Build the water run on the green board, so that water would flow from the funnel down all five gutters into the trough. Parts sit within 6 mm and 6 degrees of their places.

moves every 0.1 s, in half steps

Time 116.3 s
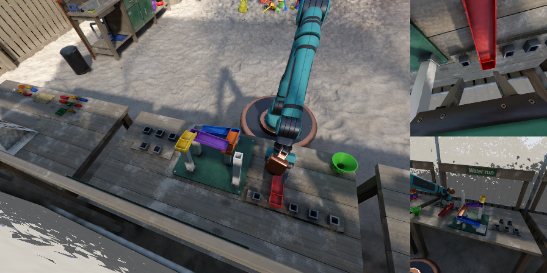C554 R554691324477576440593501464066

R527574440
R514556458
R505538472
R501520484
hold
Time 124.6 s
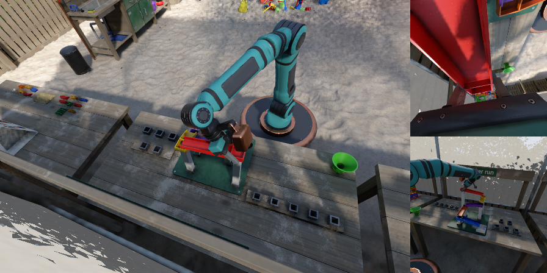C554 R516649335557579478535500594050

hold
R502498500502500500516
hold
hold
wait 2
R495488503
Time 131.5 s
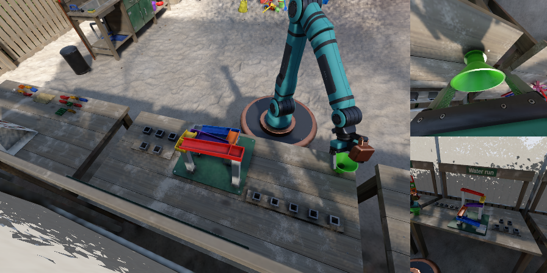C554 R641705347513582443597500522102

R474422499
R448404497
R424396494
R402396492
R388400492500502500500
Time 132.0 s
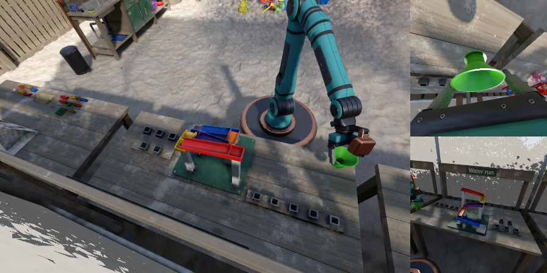C554 R631688346513582444597500522102

R379404492500506500500
R376404491500512500500
R374408491500522500500
R372408491500528500500
R370410490500534500500
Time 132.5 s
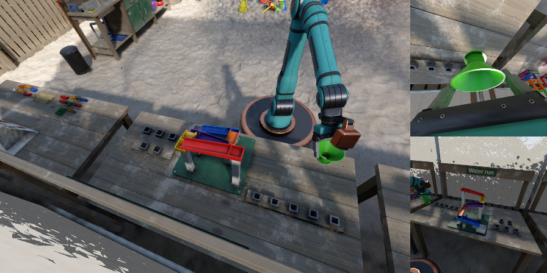C554 R607670344509582443599499514102

R370408490500536498500
R370408490500538498500
R370408490500540498500
R369408492500540500500
R369408492500540500500
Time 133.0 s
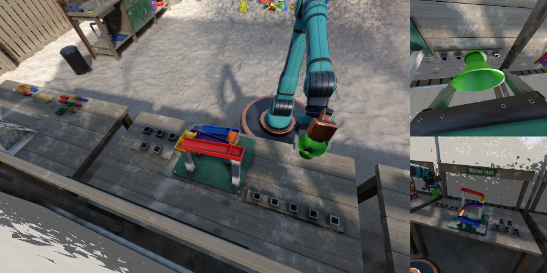C554 R582653341496582443599497489102

R371408493500538500500
R371408493500538500500
R369410492500538500500
R367410492500538500500
R365412492500538498500
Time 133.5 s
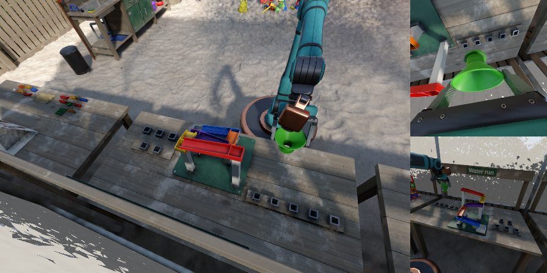C554 R557635339483582445594496465102

R365416492498536498500
R361422491498532500500
R359432491498524500500
R358450488
R358470488500508502500
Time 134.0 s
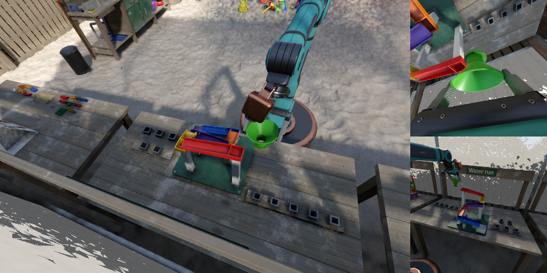C554 R530621337474582449585494448102

R376500490
R400524492
R436534494
R466534498
R488522500
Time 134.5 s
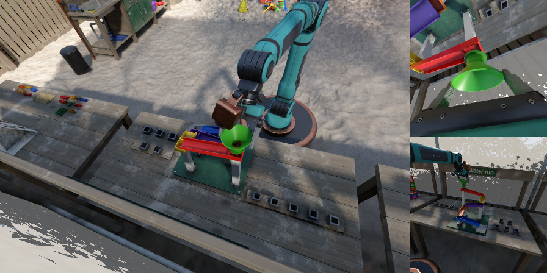C554 R511624335473582450584495447102

hold
hold
hold
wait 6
R504498501
R504502501
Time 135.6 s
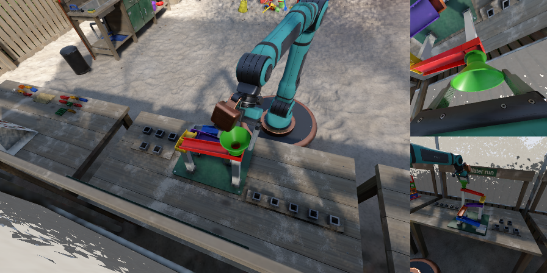C554 R511626335473582450584495446102

R504506501
R504508503
R504510503
R504510503
R504510503
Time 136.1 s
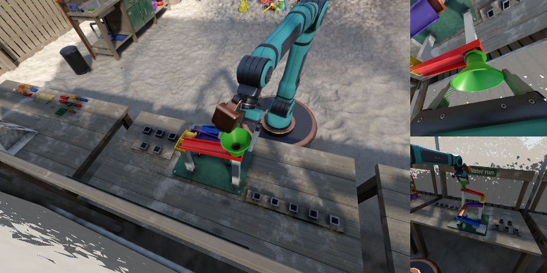C554 R511628335473582450584495446102

R502512500
hold
R502506502
hold
R502498502
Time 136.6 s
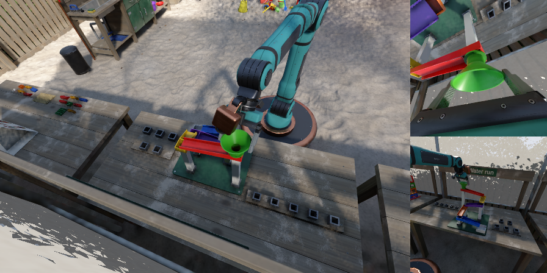C554 R511630335473582450584495446102

hold
hold
R502498500500500500510
hold
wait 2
R503492505
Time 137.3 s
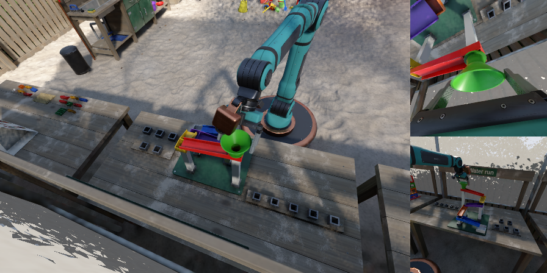C554 R511630334473582450584495446110

R506484511
R513468521
R519448532
R523426541
R526406547
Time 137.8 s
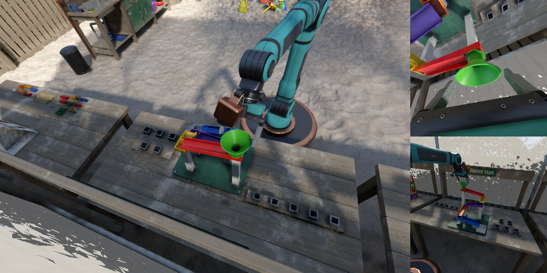C554 R513623338473582450584495446110

R526400545
R523402541
R519418532
R514440523
R509462516
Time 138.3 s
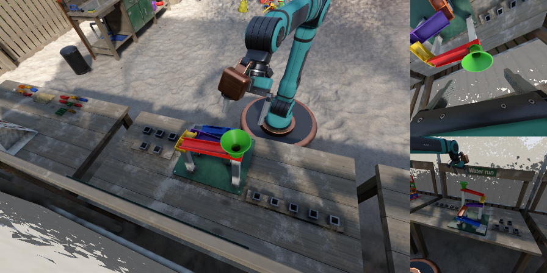C554 R517606346473582450584495446110

R504480509
hold
R502494502
hold
hold
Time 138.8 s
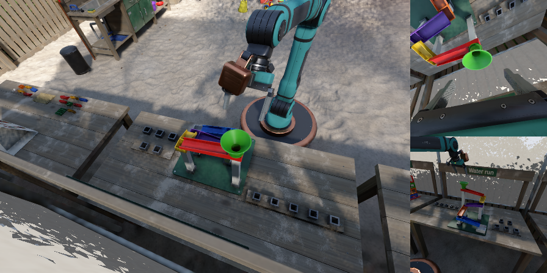C554 R518604347473582450584495446110

hold
hold
hold
hold
hold
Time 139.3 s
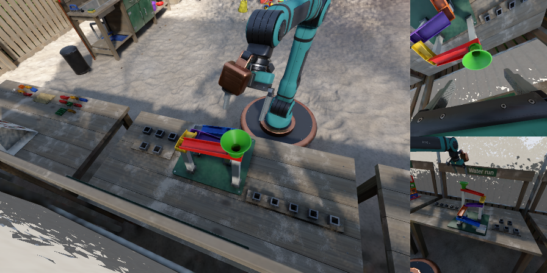C554 R518604347473582450584495446110

done
